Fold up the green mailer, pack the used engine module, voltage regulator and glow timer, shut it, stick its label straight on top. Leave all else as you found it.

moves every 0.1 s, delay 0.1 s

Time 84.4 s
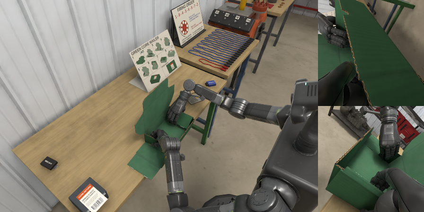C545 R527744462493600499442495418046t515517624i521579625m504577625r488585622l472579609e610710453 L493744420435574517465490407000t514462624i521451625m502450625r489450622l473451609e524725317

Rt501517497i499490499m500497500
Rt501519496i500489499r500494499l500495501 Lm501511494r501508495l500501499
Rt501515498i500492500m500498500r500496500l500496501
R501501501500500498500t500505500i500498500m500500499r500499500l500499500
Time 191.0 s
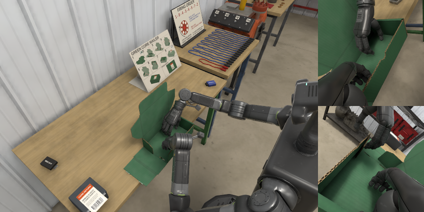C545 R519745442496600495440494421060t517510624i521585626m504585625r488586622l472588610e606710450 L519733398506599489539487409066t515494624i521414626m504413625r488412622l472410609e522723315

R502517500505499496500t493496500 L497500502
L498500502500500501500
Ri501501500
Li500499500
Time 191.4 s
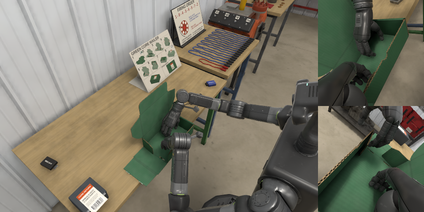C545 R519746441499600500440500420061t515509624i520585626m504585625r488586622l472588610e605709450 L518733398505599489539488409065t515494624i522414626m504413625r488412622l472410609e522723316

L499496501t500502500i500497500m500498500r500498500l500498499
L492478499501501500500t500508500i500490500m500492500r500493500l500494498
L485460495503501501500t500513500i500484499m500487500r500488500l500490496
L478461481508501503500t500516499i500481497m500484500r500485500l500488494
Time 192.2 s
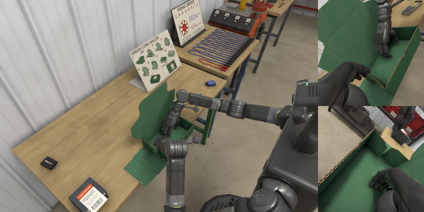C545 R519746441499600500440500420062t515508624i521585625m504585625r488586622l472588610e605709450 L506718384497599510538510408096t515512623i521393624m504394625r487394622l473399604e522722293

Rm500501501 L482511456518503505500e541511424
L489521464519506504500e554516438
Rt496498499 L494531471519508503500e564525459
Rm500503501 L497539474519510501500e566525472
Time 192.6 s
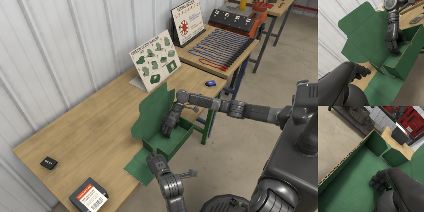C545 R519746441500600501440501420062t515508625i521586625m504584625r488586622l472588610e605709450 L501723367491593536531537412096t515512623i521396625m504394625r487393622l473398604e543729268

L498545475520511500500e560519482
Ri500499500 L498549475522512501500e552518494
L499553474523513501500e543521511
L499554478521512501500
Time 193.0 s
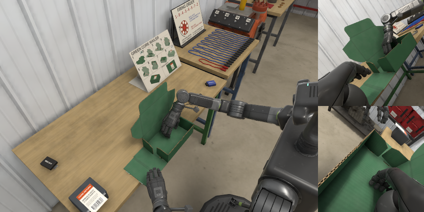C545 R519746441499600501440500420063t514508624i521587625m504585625r488586622l472588610e605709450 L500744355499575566515566426096t515512623i521396625m504394625r487393622l473398604e565737266

Ri500498500m501503501 L499542488514508501500
Rt497498500i500498501 L499521498506504501500
hold
Ri500498501
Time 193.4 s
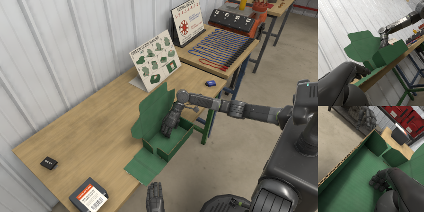C545 R519746441499600500440500420063t515508624i521586626m504585625r488586622l472588610e605709450 L500754352503565576509576435096t515512623i521396625m504394625r487393622l473398604e568741272

R499501502500500500500m500503501 L499500501500500500500
Ri500497500m500503501 L499500501
R499501501t500499500m500503501
Rt503501500
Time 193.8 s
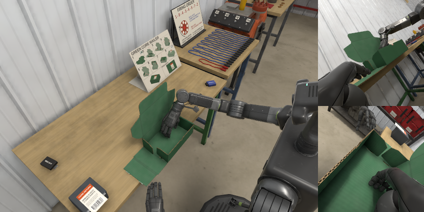C545 R518746441499600500440499420064t512507624i522585626m505586626r488586622l472588610e605709450 L500754352503565576509576435096t515512623i521396625m504394625r487393622l473398604e568741272

Ri499499499
Rt502502500i499500499 L500500501
R502504501t502501500i500502500m499502500 L496509504
R503508501500500499500t501501500 L491520507500501500500
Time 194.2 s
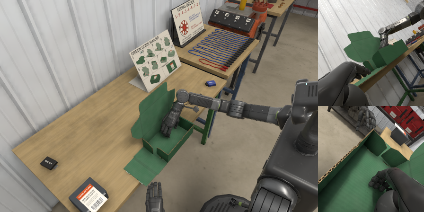C545 R518746441498600500440499420063t514508624i521584625m505586626r488586622l472588610e605709450 L499755353503565576509576435096t515512623i521396625m504394625r487393622l473398604e568742273

R504511501m499501500 L488528509501502500500
R504515502500500498500t502501500 L487527509501502500500
R504516502 L484513512500501501500
L482497516498500502500l497500500
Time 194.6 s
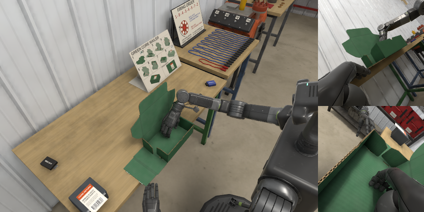C545 R518746441499600500440499420063t514508624i521585625m504586625r488586622l472588610e605709450 L495764355504563578507577437096t515512623i521396625m504394625r488394622l474394601e562743280

Rt503502501 L486479515496498504500
Rm501501501 L493466509494498506500t500498501i501500500m500502500r499498499l498502501
Rt503504501 L500459506492498507500r499497498
L502457506491498507500t500496501i500501500l500502501
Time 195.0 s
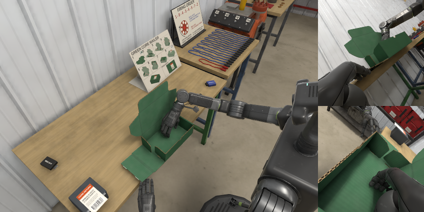C545 R518746442499600501439500420064t514507624i520585625m503586625r488586622l472588610e605709450 L490753359497568573503573432096t515511623i521398625m504395625r489399623l472397603e559741277

Rt503504500i502500500 L504457510489497507500t500495501i500503500m500505500r499501499
Rt503504500 L505458513487495506500t500495501i500502500m500505500r498503499e483482477
Rm501500501 L507459517486495504500i500499499m500505500
Rt503505500 L508460521485494502500t500497500i500499498m500504500r498500499
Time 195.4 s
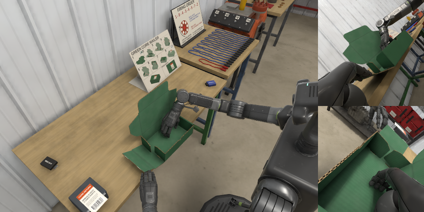C545 R518746442498600501439500421064t515507624i521586625m503586625r488586622l472588610e605709450 L492739362488578562501562422088t515506625i521404627m504400625r489404622l472402605e553735269

Rm502499501 L509462526485496498500t500496500i500502498m500505500r498502500
L509464530485498495500i500497499m500505500
Rt503505501 L508468532484501493500t500499500i500494499m500501500l500502501
Rm502499501 L508472535484504492500t500488501i500505501m500503500
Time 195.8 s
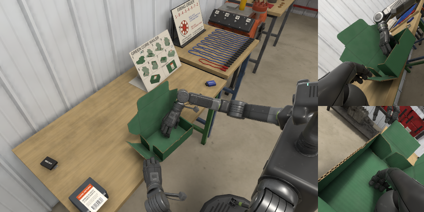C545 R518746442498600501439499421063t515508624i521586625m504586625r488586622l472588610e605709450 L496724373490591541506541409083t515502625i521401626m504405625r488410622l472402606e534725273

Ri500498500 L509479538486507493500t501475500i500515501m500506500l500502501
L512486541489511496500t502463497i500521501m500510500l500502501
L511495543492517498500t500509499i500498499m500499500l500501500e478492553
L508502542495522499500t499515499i500498498m500502500r498504499l501503501e484494552
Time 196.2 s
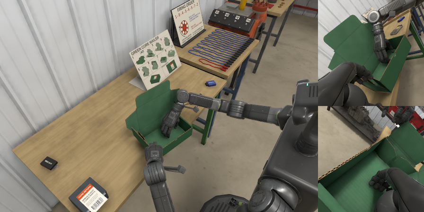C545 R518746442499600501439500420062t514508624i521586625m504585625r488586622l472588610e605709450 L500718387501597526495526404045t516475625i521417627m504412625r488406622l471408608e520719292

L505508539497525500500r499508500
Rt504505501 L500513533499526500500r498509500l502499500
L498516530499527499500r498508500l503495498
Rt505505500m501501501 L497521528498527499500t500498500i500502500m500502500r497504501l504490497
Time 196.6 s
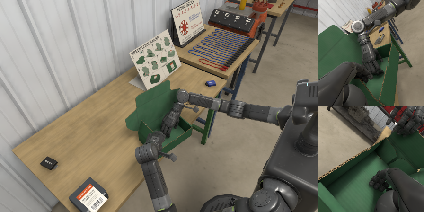C545 R518746441499600501439500420062t514508625i521585625m504585625r488586622l472588610e605709450 L501720400508597524461525412064t515493624i521414625m504413625r490407621l471425612e515715310

Ri500499501 L498528524496522500500t500496500i500503500m500501500r497503501l502488497
L498533519495515500500t500491500i500505500m500502500r498504502l498485498
L498527511495507499500t500499500i500502501m499504500r498512501l496483499
Rt506504500 L497521506t500496501i498504501m499502500r500503501l494486499
